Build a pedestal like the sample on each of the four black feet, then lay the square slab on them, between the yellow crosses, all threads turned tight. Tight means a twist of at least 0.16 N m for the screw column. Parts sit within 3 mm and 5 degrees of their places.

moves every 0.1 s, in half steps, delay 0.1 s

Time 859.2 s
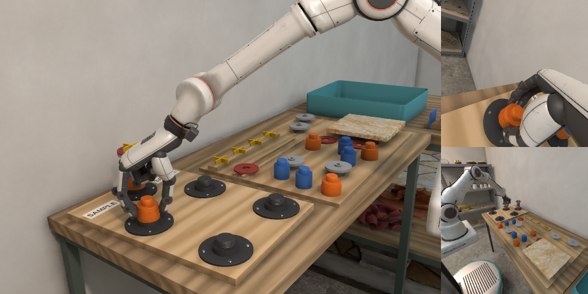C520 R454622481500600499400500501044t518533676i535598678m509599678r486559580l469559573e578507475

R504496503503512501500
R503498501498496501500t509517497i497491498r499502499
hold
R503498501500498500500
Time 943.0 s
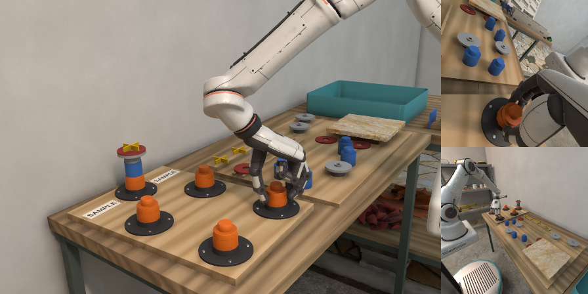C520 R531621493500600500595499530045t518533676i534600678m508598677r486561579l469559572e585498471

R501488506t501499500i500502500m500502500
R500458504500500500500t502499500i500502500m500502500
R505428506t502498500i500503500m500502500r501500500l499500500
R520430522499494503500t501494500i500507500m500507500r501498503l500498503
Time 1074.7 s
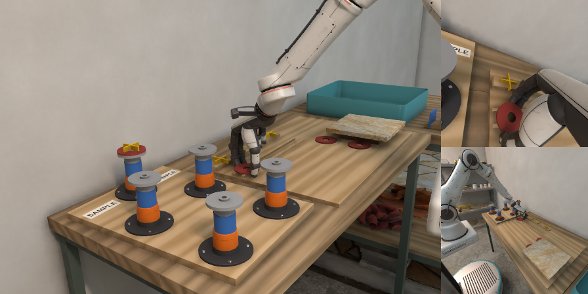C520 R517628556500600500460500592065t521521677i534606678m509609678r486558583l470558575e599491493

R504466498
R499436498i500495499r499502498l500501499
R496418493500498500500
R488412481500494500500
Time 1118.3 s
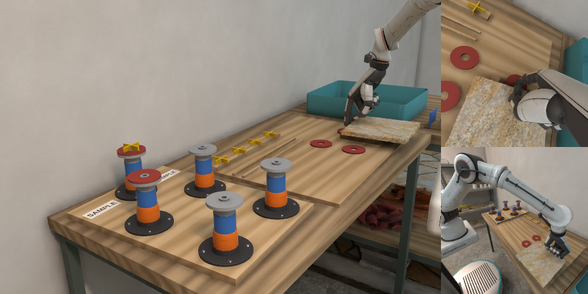C520 R633621627523590463443544569000t546611634i541656673m508557591r486554584l469553578e645505537

R475498508499500498500
R471498514
R474498515i500502499
R474500515
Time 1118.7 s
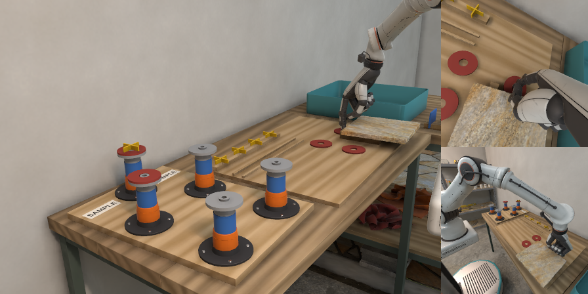C520 R627621630524589462443544569000t546611634i541654673m508557591r486554584l469553578e642508539

R473500518
R473500518i501504498
R473500518i501504498
R473500518
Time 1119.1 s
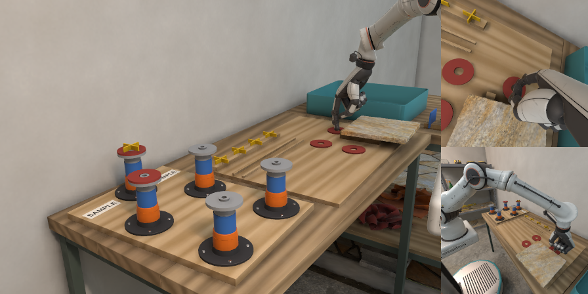C520 R621621634524589462443544569000t546611634i541654673m508557591r486554584l469553578e640513542

R474498515
R475498517
R475500517
R475500517i500504499
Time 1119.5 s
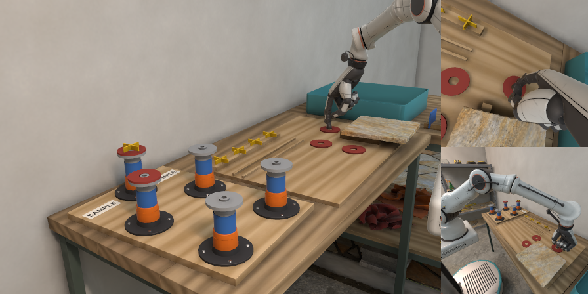C520 R616621638524589462443544569000t546611634i541654672m508557591r486554584l469553578e637518545

R478498513
R487496506
R499490498i501505499
R504478496i501503499
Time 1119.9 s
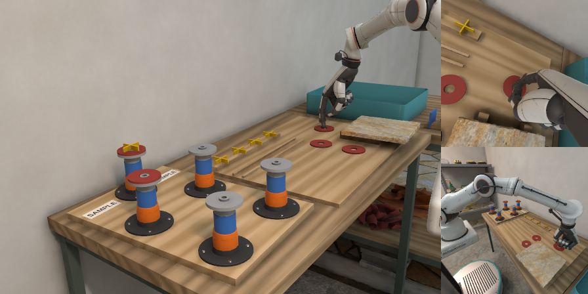C520 R613620640524589462443545569000t546611634i541659671m508557591r486554584l469553578e636521546

R504462498i500499500
R503446501i500496501
R501440502
R500458500
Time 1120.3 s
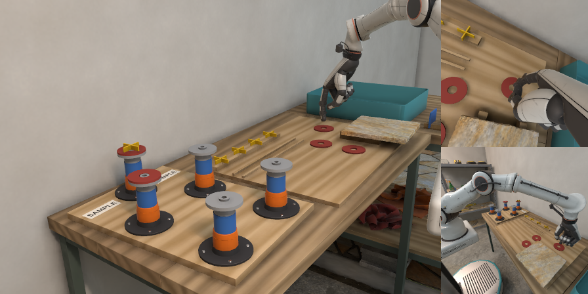C520 R613610641524590463443544569000t546611634i541657672m508557591r486554584l469553578e636518544

R501484497
hold
hold
hold
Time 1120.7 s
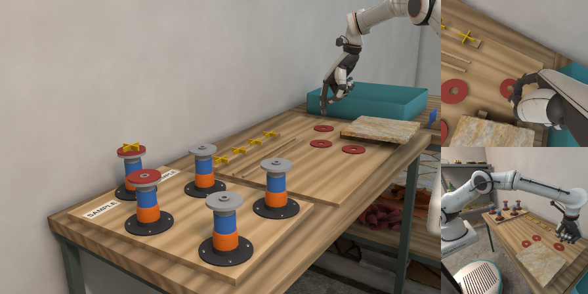C520 R613609641524589462443544569000t546611634i541656672m508557591r486554584l469553578e636517544

hold
R513478487499504503500
R526460472497512504500
R537460457495528507500
R541474444491540509500
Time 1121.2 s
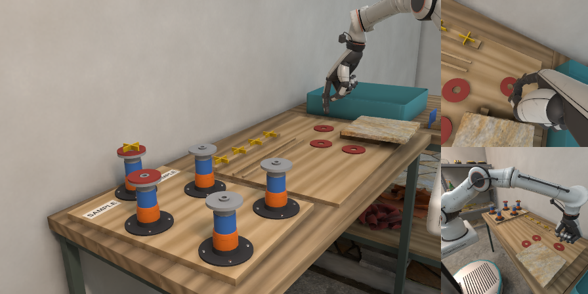C520 R616603637520589460447544572000t546611634i541656672m508557591r486554584l469553578e640509540

R546486439489546510500
R542490441490546512500
R542494441488548512500
R541494444487546511500
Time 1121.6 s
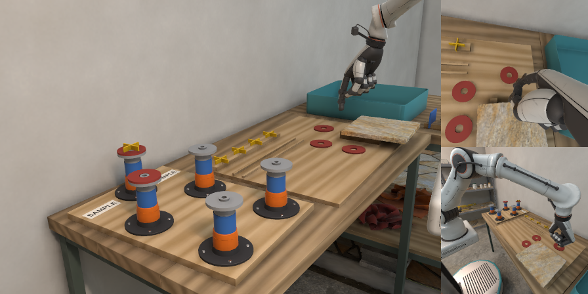C520 R624601624496587451471546584000t546611634i541656672m508557591r486554584l469553578e647496529

R541496444489546510500
R539496447489546510500
R540496449489546510500
R539494452489544510500
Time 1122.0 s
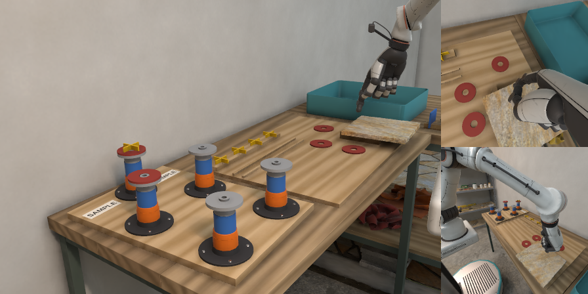C520 R632600612470581450498552586000t546611634i541656672m508557591r486554584l469553578e652488519

R537494453489544510500
R538494455489544510500
R539494456489544510500
R538492459489544510500
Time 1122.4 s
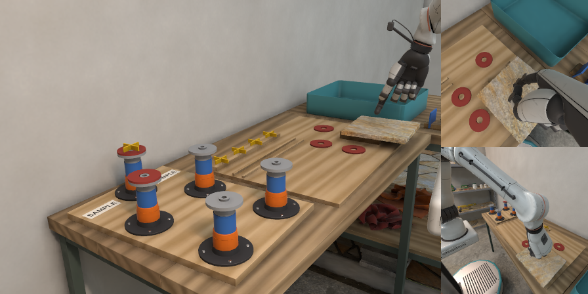C520 R639599602448575459522559578000t546611634i541656672m508557591r486554584l469553578e656482510

R538492459489544510500
R539492461490544512500
R539494465490544512500
R540494467487544511500
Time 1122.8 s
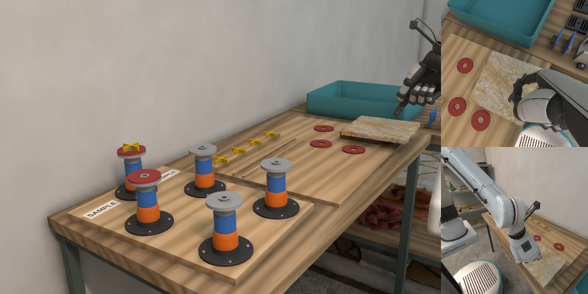C520 R646597596431568473540566564000t546611634i541656672m508557591r486554584l469553578e658479503

R541492466487544511500
R542492468489542510500
R539494472492534506500
R536496473494524505500
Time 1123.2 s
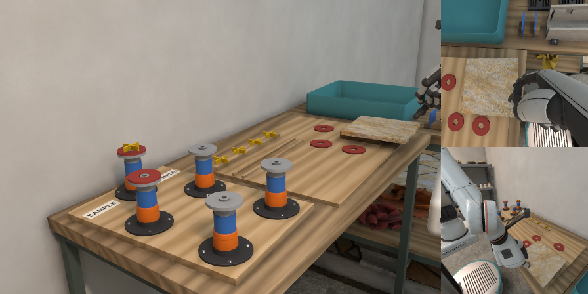C520 R655595589419559497553575540000t546611634i541656672m508557591r486554584l469553578e659475493

R522498485496512502500
hold
R497498499
hold
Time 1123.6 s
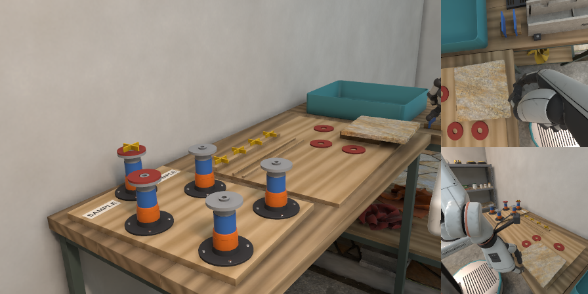C520 R659595587418558503555576534000t546611634i541656672m508557591r486554584l469553578e660475491

R497502499500498500500
R488516504
R479530506500498500500
R476542505
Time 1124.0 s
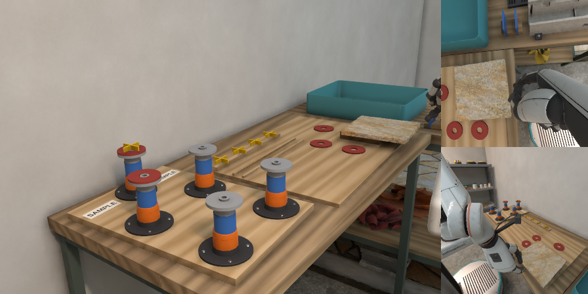C520 R658597587418558502555576534000t546611634i541656672m508557591r486554584l469553578e660475494

R481548503
R489546501
R496536502
R491518504
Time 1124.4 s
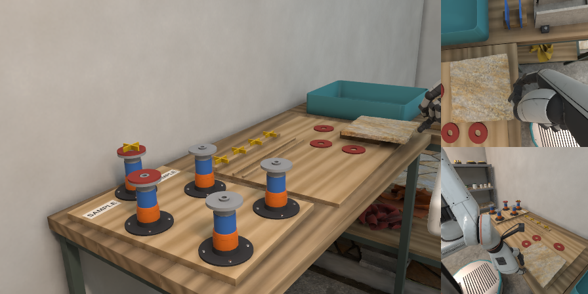C520 R654607588418557501554577535000t546611634i541656672m508557591r486554584l469553578e662478500

R480504510
R475498512
R477498512
R475498512
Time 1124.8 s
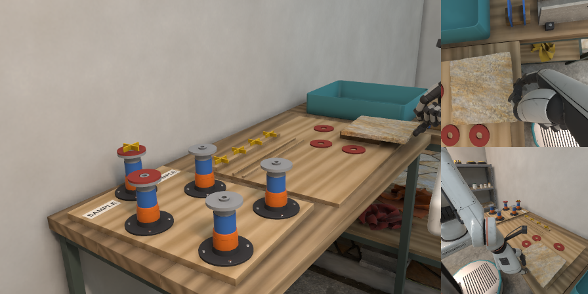C520 R651609590418558501555576534000t546611634i540657672m508557591r486554584l469553578e661478501

R470500515
R467500519i504496502
R464502518
R462504519i505492503
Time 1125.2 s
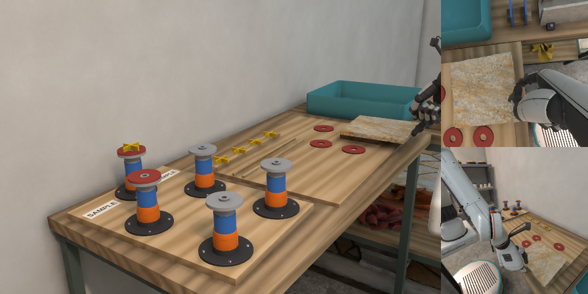C520 R648608593420560503558575532000t546611634i535662670m508557591r486554584l469553578e658478501

R461504517i506490504
R461504517i507489504
R463502516i508488505
R470502512i509487505
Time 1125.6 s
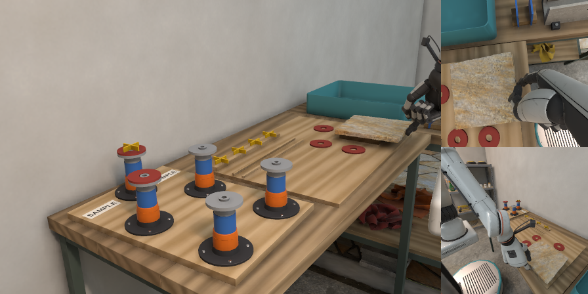C520 R643608596421561504559574532000t546611634i535662670m508557591r486554584l469553578e657479503

R483500506i509486505
R498496496i507489503
R507490492
R509478491i504493502
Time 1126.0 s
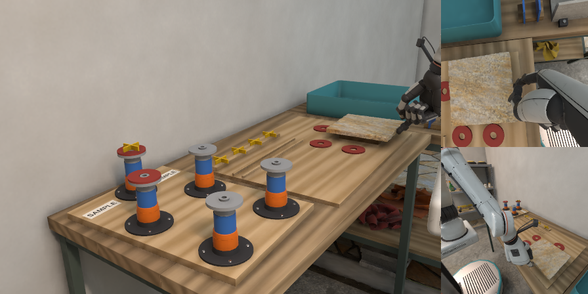C520 R640609597419559502556576533000t546611634i543654673m508557591r486554584l469553578e657479504

R509462491i503496501
R507444492i500499500
R505438493i496506498
R503460496i494508498
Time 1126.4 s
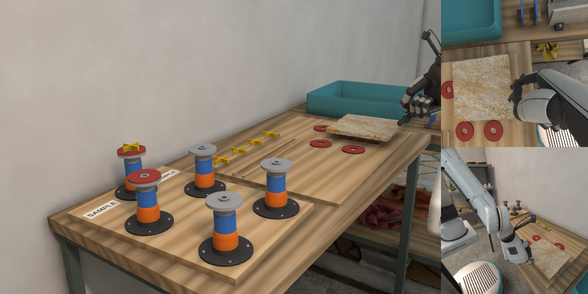C520 R642599596419558502555576534000t546611634i547647675m508557591r486554584l469553578e656476497

R499486498i495507498
hold
hold
Ri500501500
